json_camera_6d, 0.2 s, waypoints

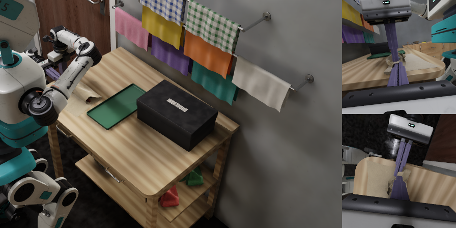R -528 -183 2202, -7 71 70, 60 -53 60, 0. L -548 -167 2223, 71 52 -46, -70 46 -55, 2. Base. Camera 1480, 7 -71 -70
{"right": {"position": [-0.528, -0.183, 2.202], "rotation": [-0.794, -0.465, 0.392, 0.604, -0.525, 0.600], "gripper": 0.000}, "left": {"position": [-0.548, -0.167, 2.223], "rotation": [0.073, -0.715, -0.695, -0.696, 0.463, -0.549], "gripper": 0.002}, "base": [0.000, 0.000, 0.000]}

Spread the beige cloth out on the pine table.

{"right": {"position": [-0.527, -0.182, 2.201], "rotation": [-0.794, -0.461, 0.396, 0.604, -0.526, 0.599], "gripper": 0.000}, "left": {"position": [-0.549, -0.167, 2.224], "rotation": [0.074, -0.715, -0.696, -0.695, 0.463, -0.550], "gripper": 0.000}, "base": [0.000, 0.000, 0.000]}
